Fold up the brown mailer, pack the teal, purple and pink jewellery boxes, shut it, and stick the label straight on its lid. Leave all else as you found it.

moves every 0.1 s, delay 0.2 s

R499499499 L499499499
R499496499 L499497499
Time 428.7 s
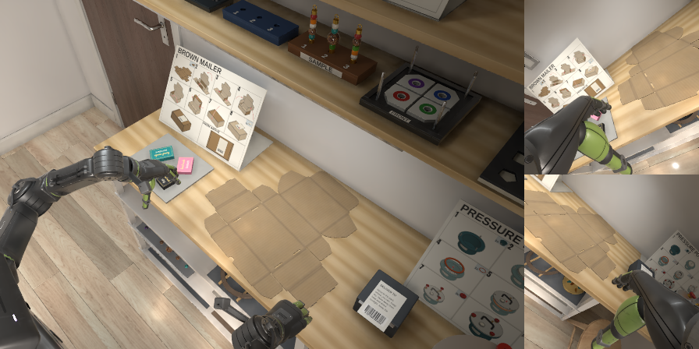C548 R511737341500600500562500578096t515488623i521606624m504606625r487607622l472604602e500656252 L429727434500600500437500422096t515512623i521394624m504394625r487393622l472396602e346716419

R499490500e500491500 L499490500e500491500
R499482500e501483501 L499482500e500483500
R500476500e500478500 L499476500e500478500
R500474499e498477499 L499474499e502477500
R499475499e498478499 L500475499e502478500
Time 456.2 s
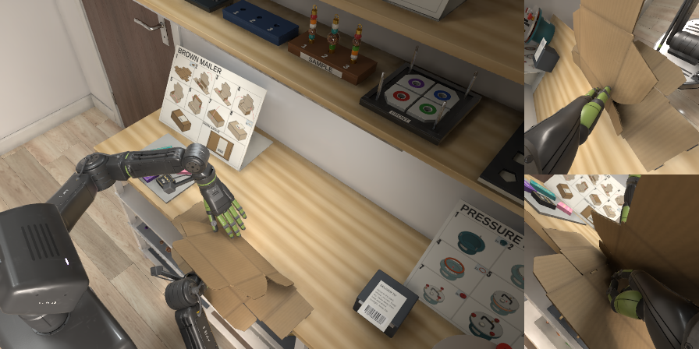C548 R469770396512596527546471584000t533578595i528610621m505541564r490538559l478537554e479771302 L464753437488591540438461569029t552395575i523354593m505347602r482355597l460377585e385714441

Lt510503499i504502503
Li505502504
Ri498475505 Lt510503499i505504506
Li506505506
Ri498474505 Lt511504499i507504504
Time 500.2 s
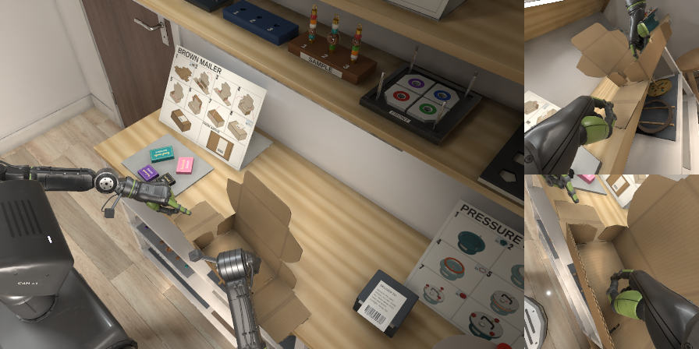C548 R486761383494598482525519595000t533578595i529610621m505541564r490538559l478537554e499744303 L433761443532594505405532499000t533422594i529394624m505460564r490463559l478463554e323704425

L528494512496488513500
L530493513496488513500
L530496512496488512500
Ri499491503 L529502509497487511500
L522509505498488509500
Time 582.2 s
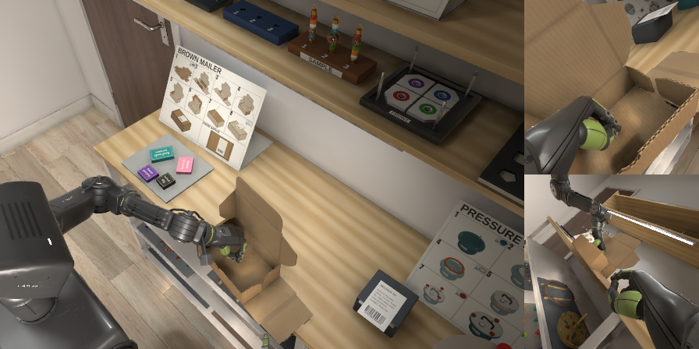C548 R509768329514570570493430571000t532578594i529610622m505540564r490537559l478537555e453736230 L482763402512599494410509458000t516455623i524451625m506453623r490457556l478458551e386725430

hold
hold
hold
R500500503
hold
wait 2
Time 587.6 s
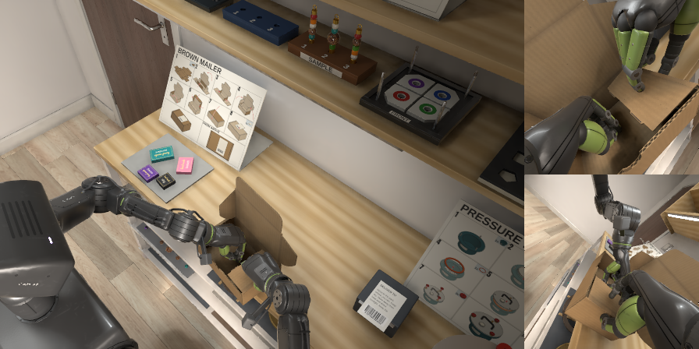C548 R498749378495595530440473576008t517528622i517559621m506543570r491540563l479539557e515727276 L482763403512599494410509457000t515455620i525453625m504456622r490458560l479460555e386725430

R501510507502498507500t499505500i500506503m500500497r500500497l500500498 Lt497505501
R502510507503498509500t498504500i499506502m500500497l500500498 Lm498493505
R503509505504499509500t498502500i499506502m500500497r500501497l500501498 Li503494502
R502506504503499506500t498500500i499506501m500500497l500501498 Lt497505501m498492505
Rt498498500i499506501m500501498r499501498l500501498
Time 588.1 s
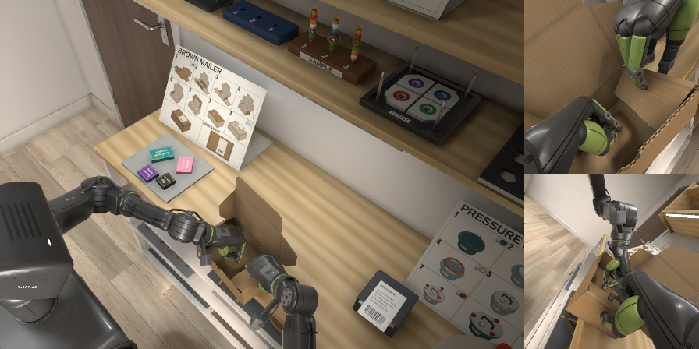C548 R499751379486594532441466574013t518526623i517564623m506544566r491540559l479540554e513729276 L482763403512599494410509458000t515456620i525453625m504456622r490458560l479460555e386725430

R499503503501500501500t498497501i499505501m500501500r499502500l500501500
Rt498505500i500496500m500500503r499501502l500500501 Lt497505501
Rt499507500m500500504r500500503l500499503 Lm498491505
R499502501497500498500m500500504r500499503
R499503501493500495500t500507499m500500503r500499503l501499502
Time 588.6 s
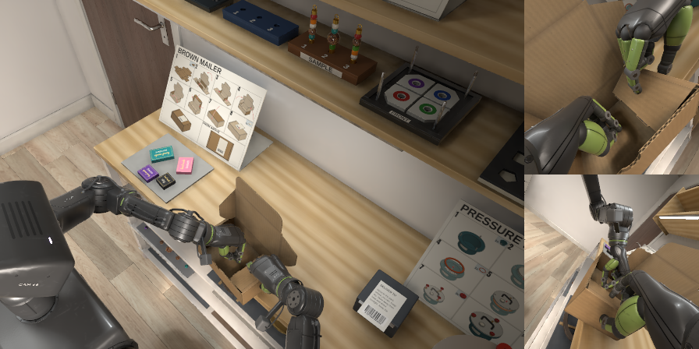C548 R499752380482592534443462573019t516522624i516570625m506544566r490542558l478541553e512730277 L482763403512599494410509458000t515456619i525453625m504456622r490458560l479460555e386725430

R499504501492500493500l501499502 Lt498505501
R499505501491500492500t500505499m500500502
R499505501491500492500
R500505501491499493500 Lt498505501
R500505500490499493500 Li503494502m497491505
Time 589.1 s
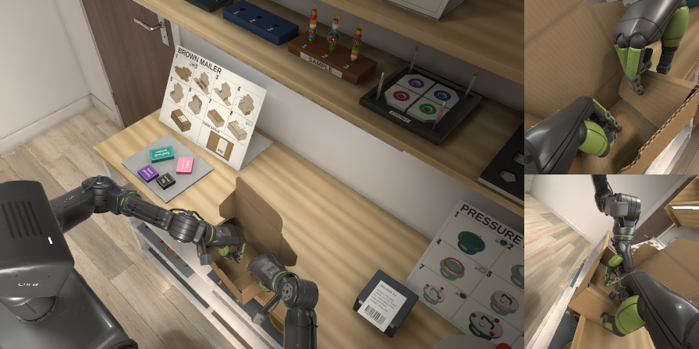C548 R499753380493597521440479577015t516526624i516568625m506544570r490540562l479539556e516727281 L482763402512599494410509458000t515457619i525452625m504456622r490458560l479460555e386725430

R500505500490500493500r500500501
R500504500494500495500t500501500
Rt500503500i500495499
Lm498491505
hold
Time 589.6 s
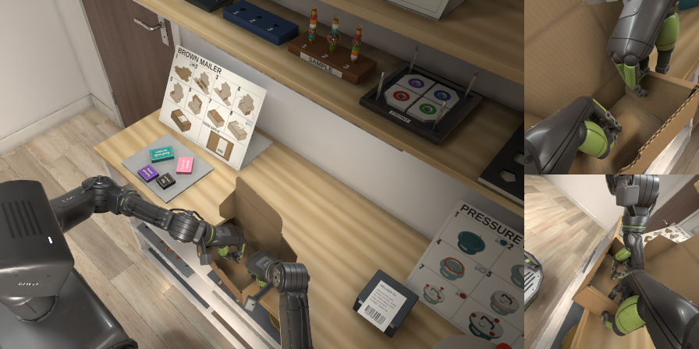C548 R500755379503600508438496578012t516529623i516567624m506544570r490540563l479539557e517725287 L482763402512599494410508458000t514459619i525452625m503455622r490458560l479460555e386725430

Rt501504500i501494499 Li502496501
Rt501505499i501492498r500500499 Li501497501
Rt501506499i501491498m500500499 Li500497501
Rt501507498i501490498l500501499 Li500498501
Rt501508498i501490498r500501499 Li499498500m498492505
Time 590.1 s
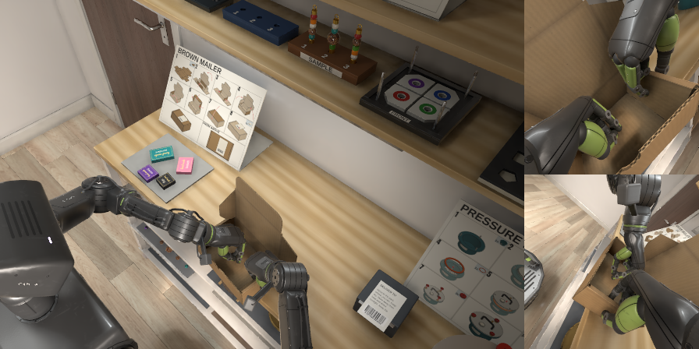C548 R500755379503600508438496578009t516530624i516564624m506544570r490540562l479539557e517725287 L482763402512599494410508458000t514460619i525452625m503455622r490458560l479460555e386725430

Rt501510498i501489497m500500499 Li499499500
R499500500t502511497i502489496m500500498r500501498l500500499 Lt498501500
R499500500502500502500t502512497i502487496m500500497r500501498l500500498
R500499499505500505500t502514496i502486495
R500498498508500506500t502515496i502485495r500500498
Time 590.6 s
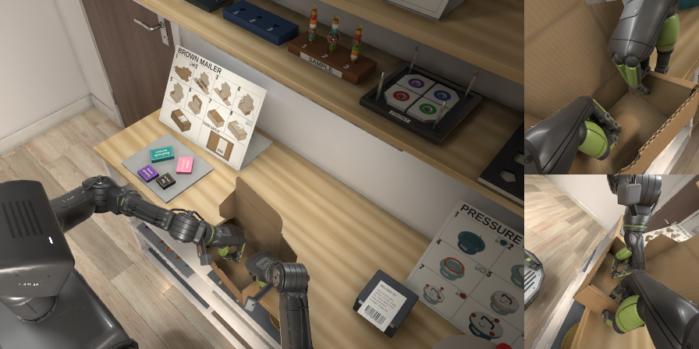C548 R500755379503600508438495578006t516531623i516562624m506544568r490542561l478540555e517725286 L482763403512599494410508458000t514461620i523453624m504455622r490458560l479460555e386725430

R500497498509500507500t503516495i503484494r500500499 Li500498500
R500496499509500508500t503517495i503483494m500500499l501501499
R500496499509500508500t503519494i503482493m500501499r500501499
R500496499508500506500t503520493m500501499l500501499 Li500499500
Rt504522492i503481492
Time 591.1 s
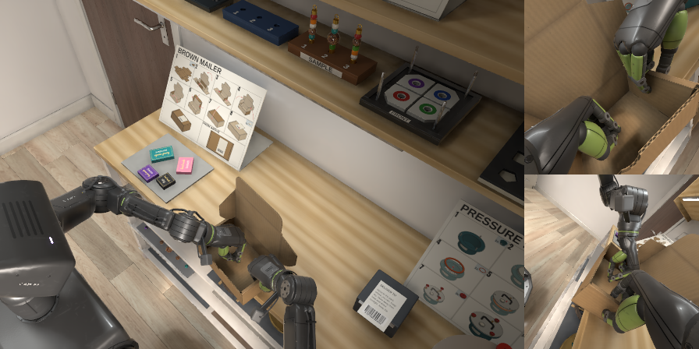C548 R500755379489597524440475576005t516532624i516560624m507544565r490542559l479541553e514728279 L482763403512599494410508458000t514461620i523454624m504456622r490458560l479460555e386725430

Rt504523492i503481492
Rt504524491i503479491
Rt505526490i504478490
hold
Rt505528489i505477489
Rt505529488i504475488m500500499r499500499
Lt499500500
R499497501502500501500t505531487i505474487l500500499
R499496501504500503500t505532486i505473486m500500499r500500499
R499495500505500504500
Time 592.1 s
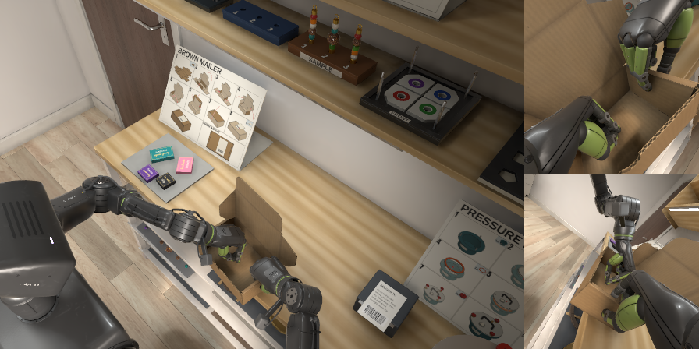C548 R500754378487595528440470575005t516532624i516559624m507545564r489543557l478541552e514729277 L482763403512599494410508458000t514462620i523454624m504456622r490458560l479460555e386725430

R499494500506500505500t506533485i505472486
R499493500505500504500
Lt499500500
hold
hold
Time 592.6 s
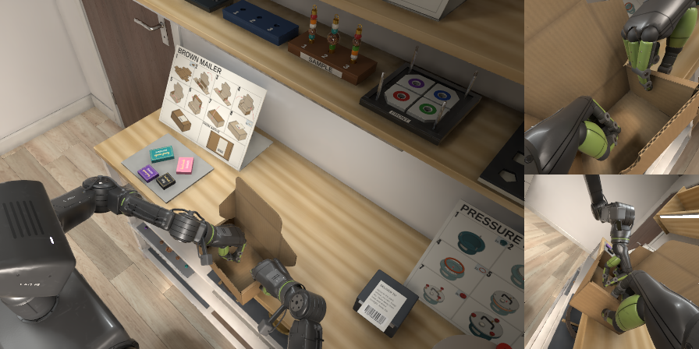C548 R500754378481592534442462572004t516533624i516559624m507545563r490543557l478541552e512730275 L482763403512599494410508458000t514462620i523454624m504456622r490458560l479460555e386725430

R499496502500500499500 L496513499
R499497502498501498500t505531486i505474487r500501499l500501499 L496514499
R498496502497501497500t505528488i504477489 L496514499m497490506
R498497502496500497500t504521493i503483493 Lt499500500
R498498502496500497500t501507498i500494498r500499500l500499501
R498499502496500497500t499499500i499501500r500499501 Lt500494499i500500499m498493505r500501501
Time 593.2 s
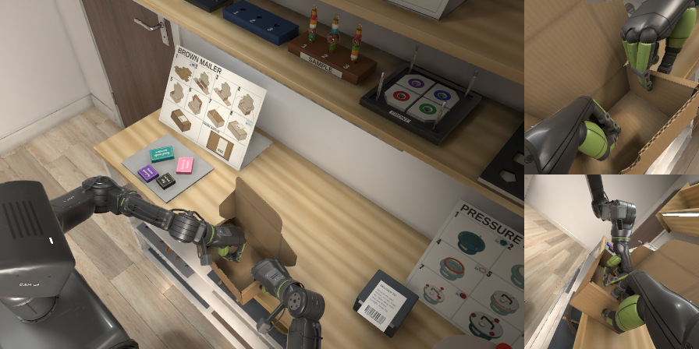C548 R500754378485594530441467574004t517532624i518559625m507545563r490543556l478542551e513729276 L482763403512599494410509458000t514462620i523455624m504456621r490458560l479460555e386726430

R498500502495500496500t500499500i499502500 Lt502481494i498506497m498500501
R498501502493500495500t500501500i499500500 Lt504470486i497512493m500507496r500500499l500500499
R499503502490500492500 L496514499t504470486r500499497l500499498
R499505503488500490500t499508498m500499511r500498509l502498508 Lt505473487i497513493m499507496
R498505503487500490500t501516495i502488496m500499508r500498507l502498506 Lt504473487r500499497l500499498
